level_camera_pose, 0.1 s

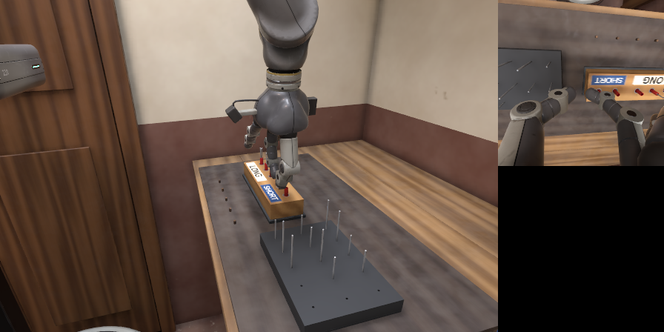R 51 250 538, -3 99 12, -25 -12 96, 13, tips 0 -19 176, 30 124 157, 0 17 178, -30 124 157. Camera 397, -1 40 92, 100 3 0
R513563385497599512475488596013t500500500i500500500m500500500r500500500

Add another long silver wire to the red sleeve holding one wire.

R514563372497599512475488596014
